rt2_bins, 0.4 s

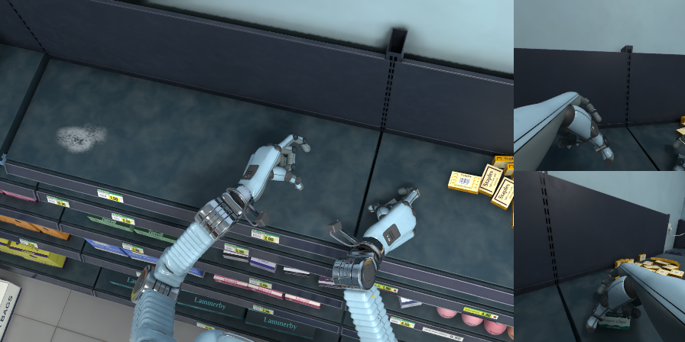R 596 -99 31, 45 45 -77, 77 -64 8, 33, tips 16 49 128, 16 128 127, 7 69 82, -9 63 71, -20 61 63. L 575 101 119, 25 -62 -74, -97 -16 -19, 39, tips 17 -45 128, 16 -132 127, 7 -69 82, -10 -63 71, -21 -61 63. Camera 61 -165 1542, 31 23 -92, 38 -92 -10

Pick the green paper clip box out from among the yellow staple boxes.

0 121 121 145 127 129 132 179 128 128 128 128 128 128 128 128 128 129 129 128 127 128 127 128 128 128 128 128 128 166 128 128 128 128 128 128 128 128 128 128 128 128 128 128 128
